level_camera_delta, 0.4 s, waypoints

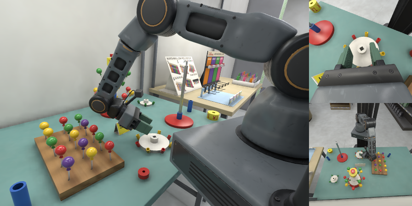R -6 286 542, 88 48 2, 3 0 -100, 47. Base. Camera 365, 2 34 94, 100 -7 0

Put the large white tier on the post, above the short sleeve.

R532539502 B500500500
